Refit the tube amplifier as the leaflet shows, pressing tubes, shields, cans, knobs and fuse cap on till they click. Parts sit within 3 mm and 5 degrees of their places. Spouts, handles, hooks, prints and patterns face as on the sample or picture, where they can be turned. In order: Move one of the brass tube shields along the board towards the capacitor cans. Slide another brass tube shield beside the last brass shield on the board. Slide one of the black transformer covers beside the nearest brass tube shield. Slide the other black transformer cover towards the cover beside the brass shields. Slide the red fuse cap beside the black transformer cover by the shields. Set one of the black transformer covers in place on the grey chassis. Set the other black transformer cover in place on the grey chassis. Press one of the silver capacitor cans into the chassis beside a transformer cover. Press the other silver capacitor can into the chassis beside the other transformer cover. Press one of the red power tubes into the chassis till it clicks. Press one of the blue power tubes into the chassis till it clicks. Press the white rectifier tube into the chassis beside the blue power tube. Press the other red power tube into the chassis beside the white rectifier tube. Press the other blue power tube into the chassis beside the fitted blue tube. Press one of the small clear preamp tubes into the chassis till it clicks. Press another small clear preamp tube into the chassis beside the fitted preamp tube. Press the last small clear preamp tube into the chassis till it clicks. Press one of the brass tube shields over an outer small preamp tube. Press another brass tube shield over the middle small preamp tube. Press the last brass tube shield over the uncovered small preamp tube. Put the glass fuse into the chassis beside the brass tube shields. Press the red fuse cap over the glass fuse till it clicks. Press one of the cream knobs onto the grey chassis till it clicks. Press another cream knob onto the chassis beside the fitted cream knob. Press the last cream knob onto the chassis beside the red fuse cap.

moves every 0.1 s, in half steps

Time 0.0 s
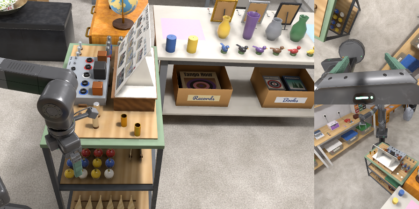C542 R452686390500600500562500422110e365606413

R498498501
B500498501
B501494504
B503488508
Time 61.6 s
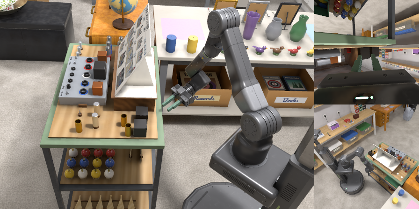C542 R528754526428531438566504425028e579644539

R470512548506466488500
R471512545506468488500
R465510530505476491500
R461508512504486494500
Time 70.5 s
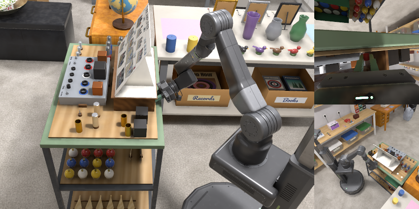C542 R508758538416536460543500410016e573646538

R582498505500504500500
R578498474500510500500
R566496440500514500500
R554496414500514500500
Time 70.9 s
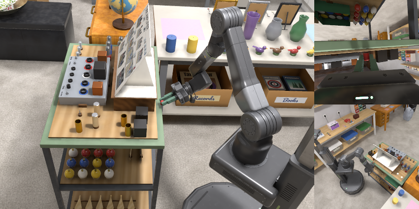C542 R526757535413536466537500407016e583643540

R543496400500516500500
R533496398500518500500
R510494396500520500500
R486494396500520500500
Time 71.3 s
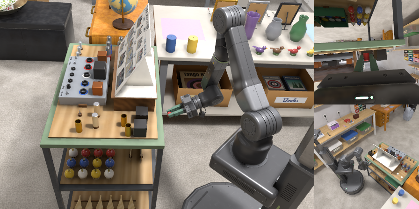C542 R532756514409536478523500403016e582642539

R457496401500518500500
R440498411500516500500
R433496421501516502500
R441496433501514502500
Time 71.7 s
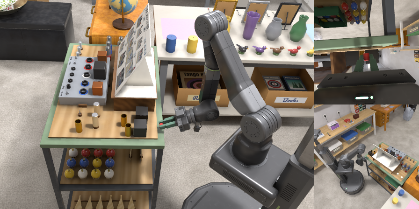C542 R521756495407536490511500401016e563646530

R458502454501510502500
R475506472499506503500
R490512487498502501500
R496514497
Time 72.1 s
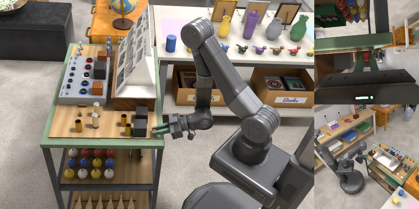C542 R515757488407536495505500400016e552650522

R500510500
hold
hold
R502498499500500500513
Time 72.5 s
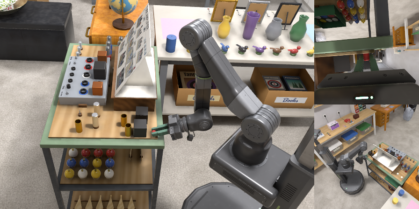C542 R515759488407536495506500400016e551651523

hold
hold
hold
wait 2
R519490502
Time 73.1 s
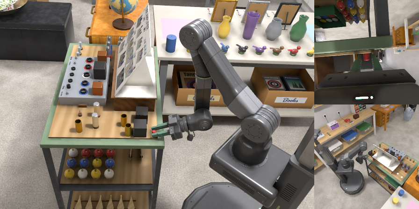C542 R515759488407536495506500400029e551651523

R537478509504496498500
R550472525508488494500
R551470542514480487500
R548474555517476485500
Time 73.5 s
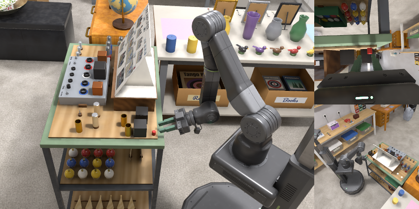C542 R524754493409541489514505401029e566640526

R546476560520472482500
R544480563522472481500
R542478564522472481500
R542478564522472481500
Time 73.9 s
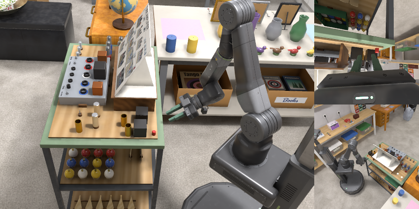C542 R533749506418554479535516408029e585623516

R542478564522472481500
R542478564522472481500
R543480566521472479500
R544478565521472479500
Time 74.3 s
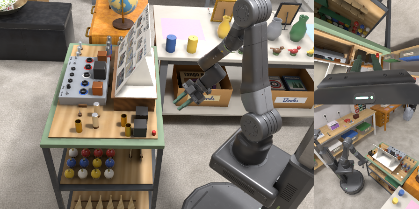C542 R543744520432568473555523420029e594615507

R544478565522472481500
R543476566522472481500
R543478566522472481500
R543478566520472482500
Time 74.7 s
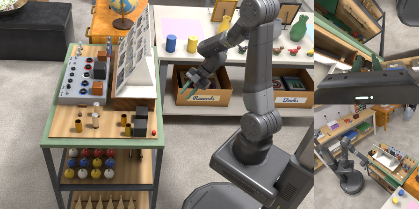C542 R552740535448580472573526437029e598613503

R543476568520472482500
R543476568522472481500
R543476568522472481500
R543476568520470482500
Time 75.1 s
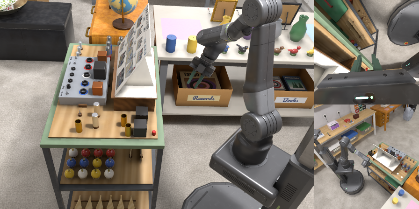C542 R562735549465590476587523457029e600612503

R543476568520470482500
R543476568522472481500
R545476567522472481500
R545476567522472481500
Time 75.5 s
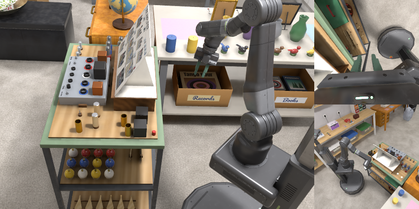C542 R571730564482597484597515480029e600613504

R544476570520472482500
R542474569520474482500
R538478562518476482500
R527496543514482487500
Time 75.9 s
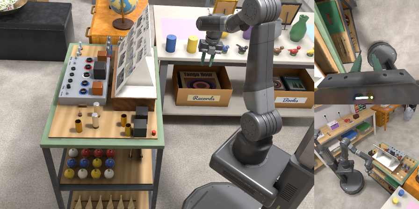C542 R579725577495600495600505498029e600614507

R517514525510490493500
R509514509505496497500
R503504501502498499500
hold
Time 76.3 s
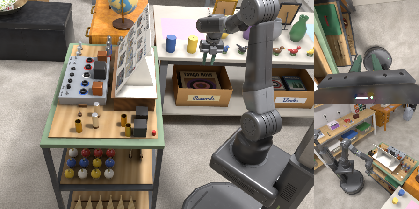C542 R582727582500600500600500506029e599615509

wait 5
R501498497
hold
hold
hold
B499503498
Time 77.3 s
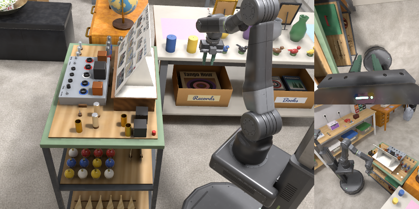C542 R582727582500600500600500506029e599615508

B498507495
B497511492
B497514490
B496517488
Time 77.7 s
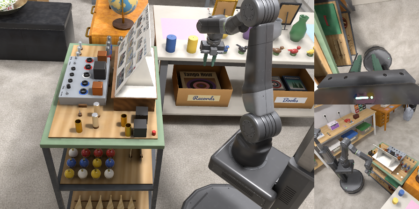C542 R583727580500600500600500504029e599615505

B495521485
B494524482
B493528480
B493531478
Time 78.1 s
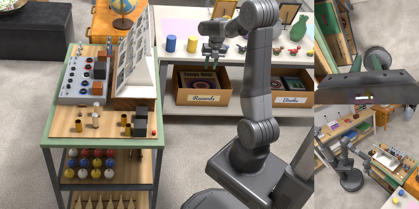C542 R584727573500600500600500499029e596615498

B492534476
B491537473
B490541471
B490544468
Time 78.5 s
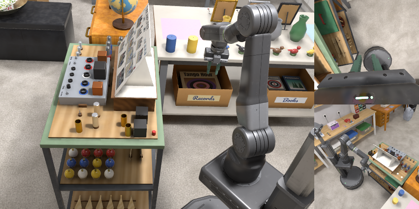C542 R586727562500600500600500491029e592615486

B490547467
B489549465
B489552463
B488554460
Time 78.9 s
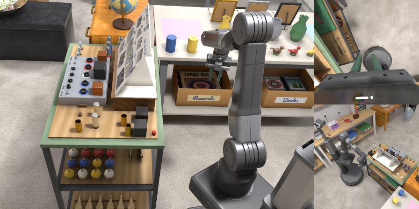C542 R587727548500600500598500481029e585615472

B488557459
B487559458
B487562456
B486564454
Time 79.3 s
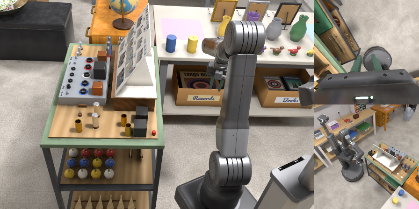C542 R585727531500600500595500468029e574615455

B486566453
B486567452
B486569450
B485571449
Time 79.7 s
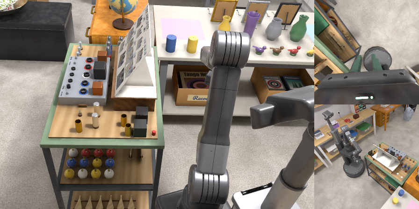C542 R582727514500600500590500457029e560615439

B485572449
B485573448
B485574447
B484575446
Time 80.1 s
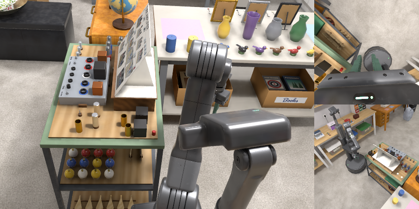C542 R575727494500600500583500444029e541615423

B484575446
B484576445
B484577445
B484577445
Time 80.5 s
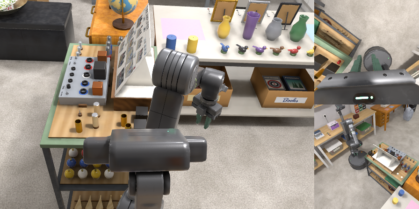C542 R565727474500600500572500431029e520615409

B485576445
B485576445
B484576446
B484576446
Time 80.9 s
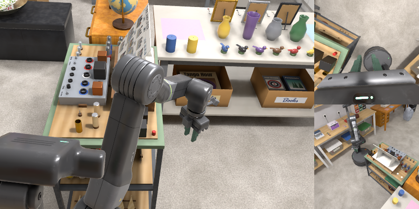C542 R550727454500600500558500419029e496615400

B484575447
B485574447
B485573448
B485572448
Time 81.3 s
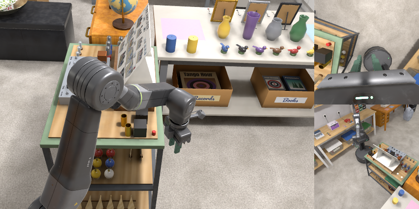C542 R533727439500600500545500411029e472615394

B485571449
B486569451
B486567452
B486565453
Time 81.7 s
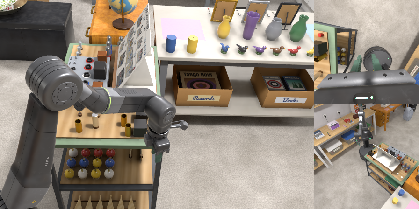C542 R516727428500600500531500405029e449615392

B486564454
B487562456
B487559458
B488556459
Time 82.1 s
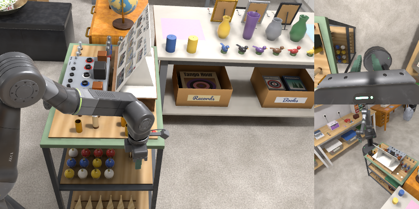C542 R502727421500600500520500402029e429615394

B488554461
B488552463
B489549465
B490547466
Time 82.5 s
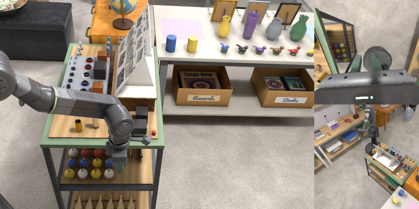C542 R485727415500600500507500400029e412615397

B490544469
B490540471
B491537473
B492534475
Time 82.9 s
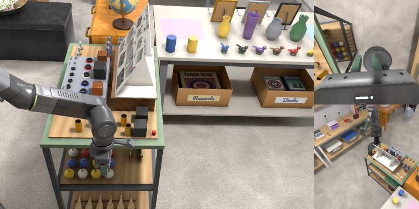C542 R473727412500600500499500400029e398615400

B493531478
B494527481
B494524483
B495521485
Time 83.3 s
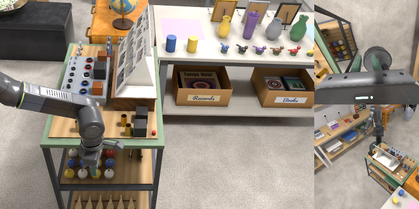C542 R465727412500600500493500400029e390615404

B496517487
B497513490
B497510493
B498507495
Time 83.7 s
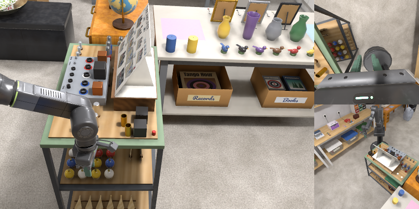C542 R461727411500600500490500401029e385615406

hold
hold
hold
hold
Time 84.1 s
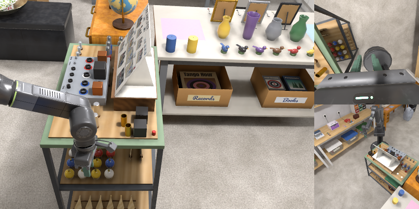C542 R461727411500600500489500401029e385615406

hold
B500501499
B501505497
B504512492
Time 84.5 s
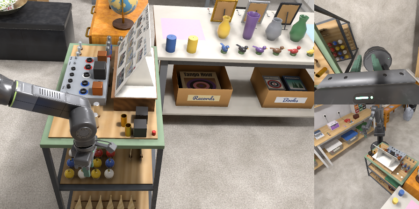C542 R460727411500600500489500401029e385615406

B506520487
B508528483
B510534479
B512540474
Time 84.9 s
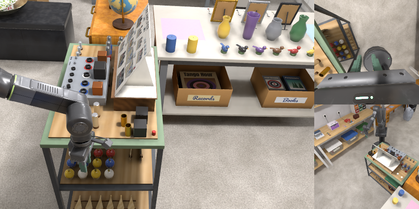C542 R457727415500600500484500401029e381615414

B514546470
B516551467
B518556464
B520560461
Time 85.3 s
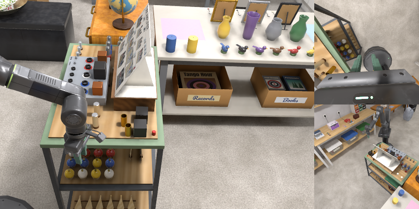C542 R452727423500600500475500403029e376615430

B521563458
B521566457
B522568456
B523569455
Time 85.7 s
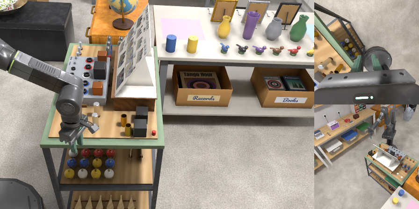C542 R445727436500600500461500408029e372615451

B523570454
B522570454
B522569455
B522566457
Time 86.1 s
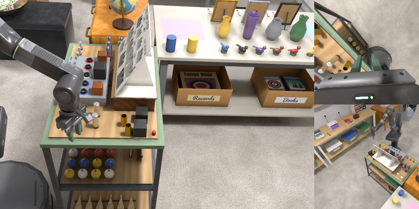C542 R441727449500600500449500414029e370615474

B521564459
B519561460
B518557463
B517552466
